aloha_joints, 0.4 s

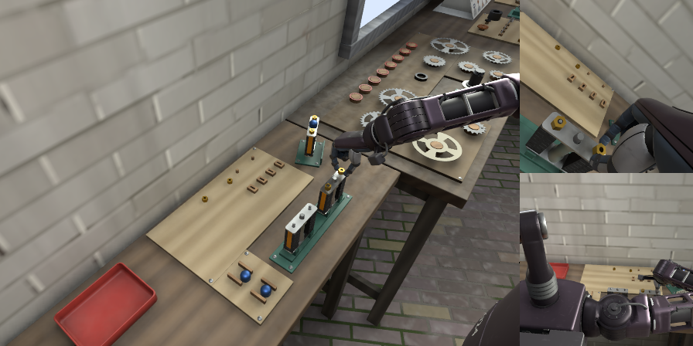R joints 109 82 -123 128 49 -56 64, 436 -300 974, 1 0 -100, 100 -8 1, 6, tips 13 27 104, 13 52 106, 6 38 58, -9 35 52, -18 34 47. Torso joints 694. Base. Camera 223 276 1536, 44 -56 -70, -79 -62 1
[1.895, 1.428, -2.138, 2.225, 0.856, -0.986, 1.123, 0.07, 0.013, 0.027, 0.104, 0.013, 0.052, 0.106, 0.006, 0.038, 0.058, -0.009, 0.035, 0.052, -0.018, 0.034, 0.047, 0.694, 0.000, 0.000, 0.000]

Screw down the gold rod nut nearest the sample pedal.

[1.895, 1.428, -2.138, 2.226, 0.856, -0.986, 1.123, 0.03, 0.001, 0.030, 0.104, 0.024, 0.050, 0.105, 0.006, 0.038, 0.057, -0.009, 0.034, 0.052, -0.017, 0.034, 0.047, 0.694, 0.000, 0.000, 0.000]
